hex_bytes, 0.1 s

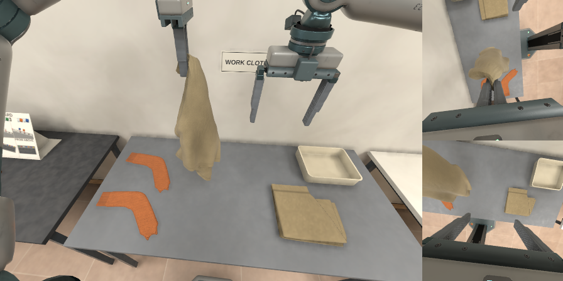R 180 266 350, 0 100 0, 100 0 -10, 128. L -76 195 480, 0 100 0, -10 0 -100, 7. Base. Head 6 45. Camera 1657, 0 71 71, 100 0 0

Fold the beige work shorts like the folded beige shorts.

800800800800800800000800800800800800800F4A800800800800800
